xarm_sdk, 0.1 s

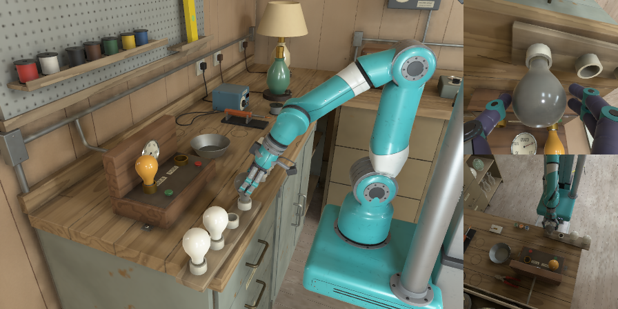R 369 76 980, 49 11 -87, -23 97 0, 64, tips 0 -40 122, 10 38 123, -10 38 123. Camera 89 834 1500, 35 -81 -47, -92 -39 0
arm.set_servo_cartesian([369.3, 76.2, 980.3, -179.7, 30.0, -166.5])
arm.set_gripper_position(510)
arm.move_thumb(0.0, -40.3, 122.4)
arm.move_index(9.7, 37.6, 123.1)
arm.move_middle(-9.7, 37.5, 123.0)

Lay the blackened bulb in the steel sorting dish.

arm.set_servo_cartesian([370.9, 76.8, 977.7, -179.7, 30.2, -166.5])
arm.set_gripper_position(489)
arm.move_thumb(0.0, -40.3, 121.4)
arm.move_index(9.7, 35.6, 123.1)
arm.move_middle(-9.7, 35.5, 123.0)
